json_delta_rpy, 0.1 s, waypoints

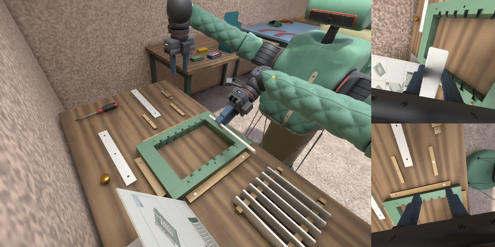R 651 -243 239, -1 0 -100, -100 -9 1, 47. L 638 18 144, 81 4 -58, -58 -8 -81, 33. Camera 990 321 532, -42 -62 -67, -84 54 3

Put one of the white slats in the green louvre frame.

{"right": {"position": {"x": 22.3, "y": 21.7, "z": 3.7}, "rotation": {"roll": 0.2, "pitch": 0.0, "yaw": 0.5}}, "left": {"position": {"x": 17.8, "y": -7.7, "z": 6.4}, "rotation": {"roll": 0.9, "pitch": -6.0, "yaw": 0.3}, "grip": 0.00}}
